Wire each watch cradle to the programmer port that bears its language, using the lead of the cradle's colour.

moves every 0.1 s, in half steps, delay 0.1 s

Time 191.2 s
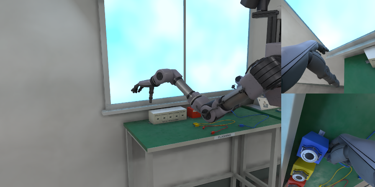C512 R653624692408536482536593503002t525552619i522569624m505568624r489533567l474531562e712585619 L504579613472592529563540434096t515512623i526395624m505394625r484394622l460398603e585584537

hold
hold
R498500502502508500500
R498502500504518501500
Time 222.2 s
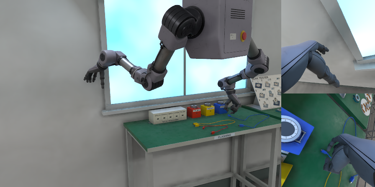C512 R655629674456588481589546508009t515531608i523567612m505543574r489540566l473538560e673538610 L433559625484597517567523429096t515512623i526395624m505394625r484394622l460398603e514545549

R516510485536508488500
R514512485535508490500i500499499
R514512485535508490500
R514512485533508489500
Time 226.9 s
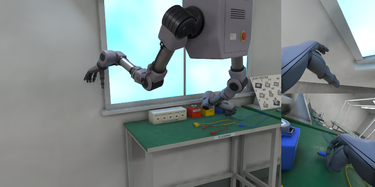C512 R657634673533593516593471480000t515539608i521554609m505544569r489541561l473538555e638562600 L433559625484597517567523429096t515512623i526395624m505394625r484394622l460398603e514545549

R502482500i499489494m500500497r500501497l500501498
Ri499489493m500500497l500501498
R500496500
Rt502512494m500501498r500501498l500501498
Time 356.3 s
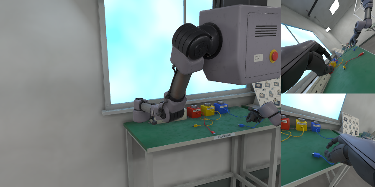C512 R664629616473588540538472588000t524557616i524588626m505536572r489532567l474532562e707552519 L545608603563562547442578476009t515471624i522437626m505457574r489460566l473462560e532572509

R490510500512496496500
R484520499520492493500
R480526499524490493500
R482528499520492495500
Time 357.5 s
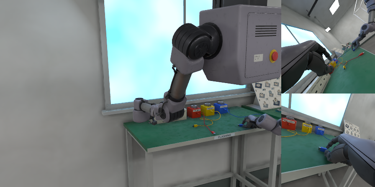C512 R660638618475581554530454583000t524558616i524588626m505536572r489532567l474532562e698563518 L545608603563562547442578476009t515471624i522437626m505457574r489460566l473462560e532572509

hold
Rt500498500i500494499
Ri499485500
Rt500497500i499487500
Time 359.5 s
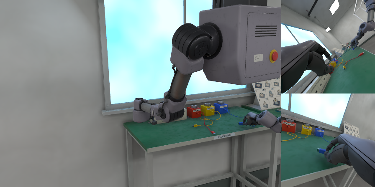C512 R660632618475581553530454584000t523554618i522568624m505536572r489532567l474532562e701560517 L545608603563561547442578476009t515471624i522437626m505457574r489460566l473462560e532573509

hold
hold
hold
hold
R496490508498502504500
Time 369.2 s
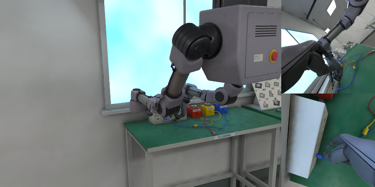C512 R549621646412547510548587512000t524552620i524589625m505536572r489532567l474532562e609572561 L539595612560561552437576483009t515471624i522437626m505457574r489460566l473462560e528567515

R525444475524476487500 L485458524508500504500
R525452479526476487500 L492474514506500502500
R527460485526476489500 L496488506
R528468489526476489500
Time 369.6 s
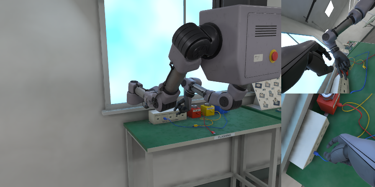C512 R555610642416554505552578534000t524552620i524589625m505536572r489532567l474532562e612577554 L536586617558559556435575488009t515471624i522437626m505457574r489460566l473462560e525563519

R528472491528476489500
R528474493528476489500
R528478491526478489500
R530476493528478487500
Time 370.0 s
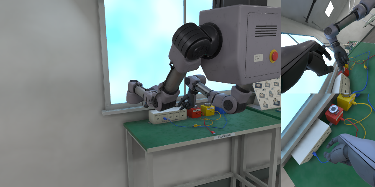C512 R561604639420560502550565557000t524552620i524589625m505536572r489532567l474532562e615580549 L536585618558559556435575488009t515471624i522437626m505457574r489460566l473462560e525563520

R532480491528476487500
R530482491528476489500
R530482493528476489500
R530484493528476489500
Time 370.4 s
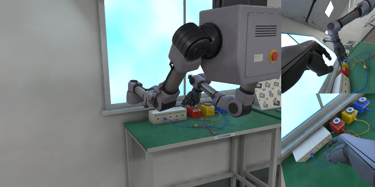C512 R568600638426567502544547577000t524552620i524589625m505536572r489532567l474532562e620583544 L536586618558559556435575488009t515471624i522437626m505457574r489460566l473462560e525563519

R530486491526478489500
R530488491526478489500
R530490491528478489500
R530492491528476489500
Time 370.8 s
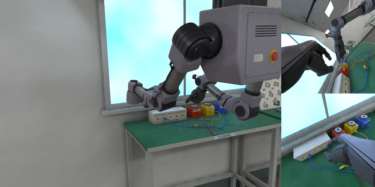C512 R574597636431572504533527591000t524552620i524589625m505536572r489532567l474532562e627585539 L536586618558559556435575488009t515471624i522437626m505457574r489460566l473462560e525563519

R530494489526476489500
R528494491526476489500
R530494491528478489500
R530498491528478489500
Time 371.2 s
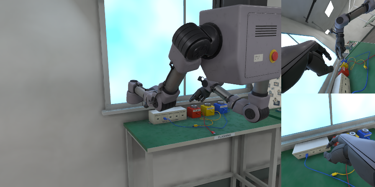C512 R581596634436577507518505598000t524552620i524589625m505536572r489532567l474532562e638586535 L536586618558559556435575488009t515471624i522437626m505457574r489460566l473462560e525563519

R528500491526478489500
R524502493522480491500
R518500495516486493500
R512502496510492496500
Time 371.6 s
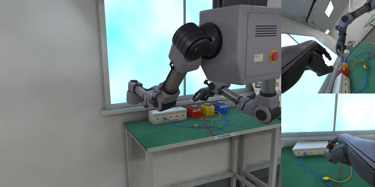C512 R587596633441580513502486599000t524552620i524589625m505536572r489532567l474532562e649586532 L536586618558559556435575488009t515471624i522437626m505457574r489460566l473462560e525563519

R504500498506496498500
hold
R500500500
hold
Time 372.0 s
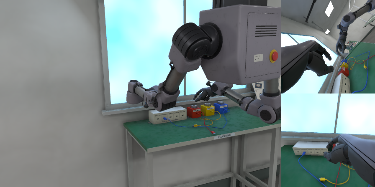C512 R588596632443580515498480598000t524552620i524589625m505536572r489532567l474532562e652586531 L536586618558559556435575488009t515471624i522437626m505457574r489460566l473462560e525563519

R500502500
R500508500e500508500 L500508500e502510498
R500522500e500524500 L500524500e502524498
R500540500e500538500 L500540500e502540500
R500552500e500546498 L500552500e500546500
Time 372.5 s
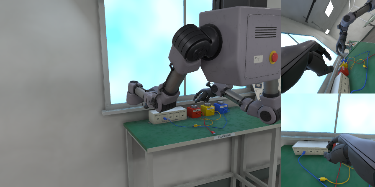C512 R588598632442580515498481598000t524552620i524589625m505536572r489532567l474532562e652587531 L536588618558559556435575488009t515471624i522437626m505457574r489460566l473462560e525565519

R500556500e500546498 L500554500e500546500
R500552500e500546498 L500552500e500546500
R500548500e500546500 L500548500e500546500
R500544500e500546500 L500544500e502546500
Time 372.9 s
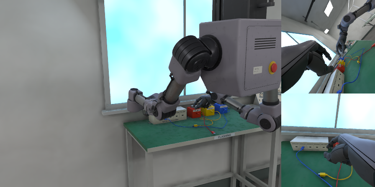C512 R588609632442580515498481598000t524552620i524589625m505536572r489532567l474532562e652597530 L536599618558559556435575488009t515471624i522437626m505457574r489460566l473462560e525574520

R500544500e500544500 L500544500e502544500
R500544500e500544500 L500544500e502546500
R500534500e500542504 L500534500e502546498
R500520500e500532504 L500520500e504536498
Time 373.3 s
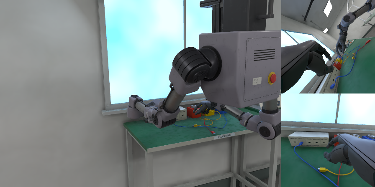C512 R588618632442580515498481598000t524552620i524589625m505536572r489532567l474532562e652606530 L536608618558559556435575488009t515471624i522437626m505457574r489460566l473462560e525584520

hold
hold
hold
hold
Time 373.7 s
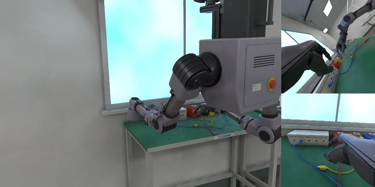C512 R588621632442580515498481598000t524552620i524589625m505536572r489532567l474532562e652611531 L536610618558559556435575488009t515471624i522437626m505457574r489460566l473462560e525588519

hold
R504500498500498498500
R508502496502496494500
R516510493506492488500
R520518489511490484500
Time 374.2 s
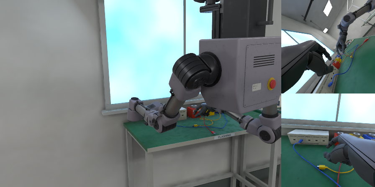C512 R589621632444581514496480598000t524552620i524589625m505536572r489532567l474532562e653610531 L536610618558559556435575488009t515471624i522437626m505457574r489460566l473462560e525588519

R524526487511488482500
R522532487511488482500
R518530491508492486500
R512522492504496492500
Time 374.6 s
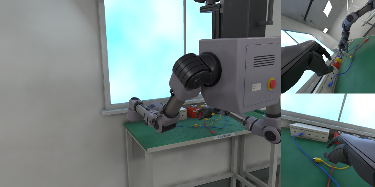C512 R594626630453586516486474595000t524552620i524589625m505536572r489532567l474532562e658610528 L536610618558559556435575488009t515471624i522437626m505457574r489460566l473462560e525588519

R506512496502498496500
hold
hold
hold
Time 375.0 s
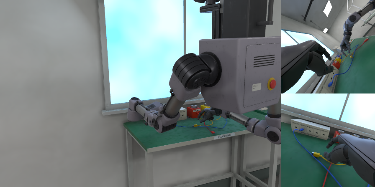C512 R596629629456588518483472595000t524552620i524589625m505536572r489532567l474532562e659609526 L536610618558559556435575488009t515471624i522437626m505457574r489460566l473462560e525588519

Rt501505497
hold
hold
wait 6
R502502488490498498500
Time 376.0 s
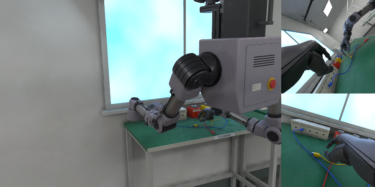C512 R596629629456588518483472595000t525557617i524589625m505536572r489532567l474532562e659609526 L536611618558559556435575488009t515471624i522437626m505457574r489460566l473462560e525588519

R505502476480498493500
R507504466470498491500
R507506460466496489500
R507510464470496491500
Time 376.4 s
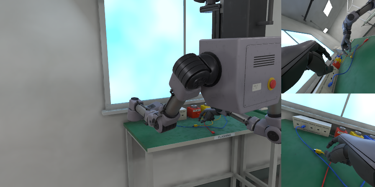C512 R597630624459591506481485597000t525557617i524589625m505536572r489532567l474532562e660609528 L536611618558559556435575488009t515471624i522437626m505457574r489460566l473462560e525588519

R507514474478498493500
R503516484
R498516490496500498500
R495512484
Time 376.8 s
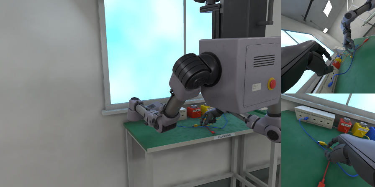C512 R598632618463593491479501598000t525557617i524589625m505536572r489532567l474532562e660609529 L536611618558559556435575488009t515471624i522437626m505457574r489460566l473462560e525588519

R493506476
R491502470
R491498470
R493484478
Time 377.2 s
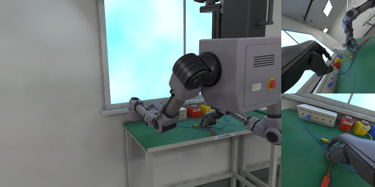C512 R597634613464593491479502598000t525557617i524589625m505536572r489532567l474532562e657610524 L536611618558559556435575488009t515471624i522437626m505457574r489460566l473462560e525588519

R496470490502498502500
R499472518510498504500
R502482544520500507500
R502494562528500509500
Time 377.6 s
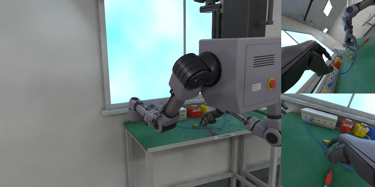C512 R596630612462592493479499598000t525557617i524589625m505536572r489532567l474532562e656610522 L536611618558559556435575488009t515471624i522437626m505457574r489460566l473462560e525588519

R500500566530500509500
R500502560528500509500
R500502548524502507500
R501502528514502504500
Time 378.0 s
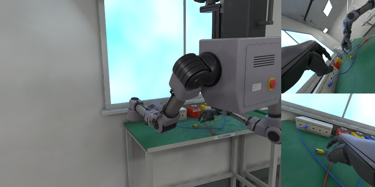C512 R596629625457590511479479595000t525557617i524589625m505536572r489532567l474532562e660609527 L536611618558559556435575488009t515471624i522437626m505457574r489460566l473462560e525588519

hold
hold
hold
R496506496508500500500
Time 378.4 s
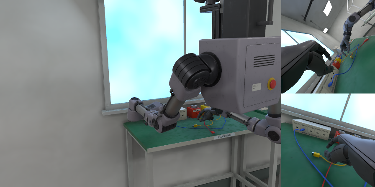C512 R596629629455588516480472594000t525557617i524589625m505536572r489532567l474532562e661609527 L536611618558559556435575488009t515471624i522437626m505457574r489460566l473462560e525588519

R490510494516498499500
R484518487524498497500
R480524485528498497500
R482528485524500499500
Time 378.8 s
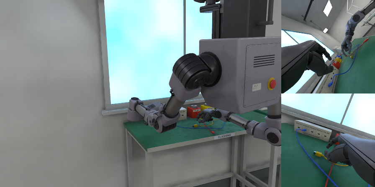C512 R594631628456586527479461590000t525557617i524589625m505536572r489532567l474532562e657610522 L536611618558559556435575488009t515471624i522437626m505457574r489460566l473462560e525588519

R488526492516500501500
R492522500508500500500
R494520504
R496510504
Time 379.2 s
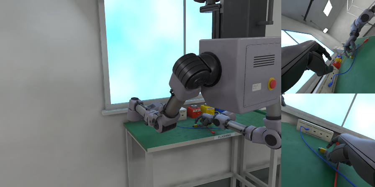C512 R591636627457583535478452585000t525557617i524589625m505536572r489532567l474532562e652611516 L536611618558559556435575488009t515471624i522437626m505457574r489460566l473462560e525588519

R498506504
hold
Rt499500500
Rt499499500
